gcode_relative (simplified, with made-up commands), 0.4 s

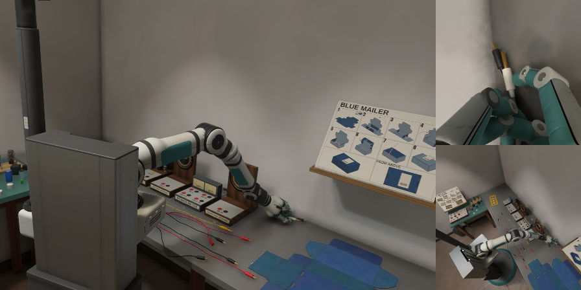R 740 -475 17, 45 -69 -56, 24 70 -67, 22, tips 0 20 114, 21 -7 147, -15 -15 89, -11 12 146, -16 -5 147. Base. Camera -721 -542 787, 91 28 -30, 32 -94 9

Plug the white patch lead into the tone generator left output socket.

G91 G1 X-16.8 Y7.2 Z-0.3 A-0.2 B0.0 C-3.3 S27.5
M100 (index) 0.6 2.3 -0.2
